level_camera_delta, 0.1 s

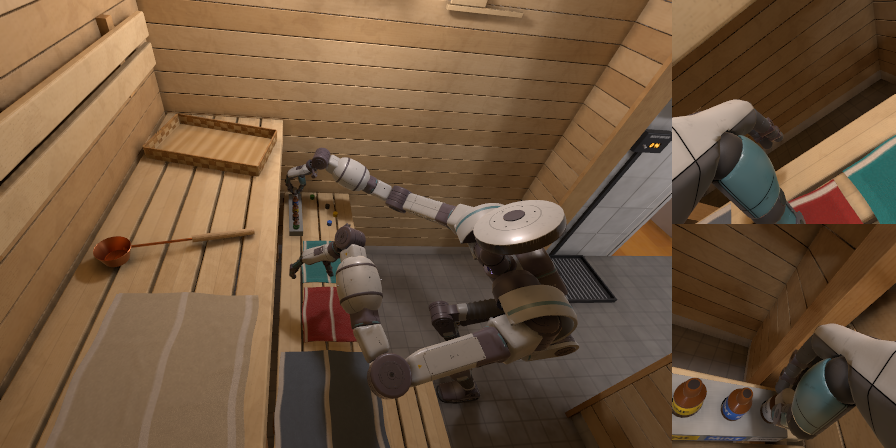R -95 1142 1417, -3 100 1, -97 -3 25, 14, tips 22 41 152, 29 75 154, 6 75 154. L 23 1060 813, 0 100 0, 100 0 4, 119, tips 22 14 152, 30 -130 154, 6 -130 154. Base. Camera 1230, 8 69 72, 99 -11 0

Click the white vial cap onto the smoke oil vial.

R500522500499500498486t503526490i500485495m500490497 L498503501500500500500 B500500500
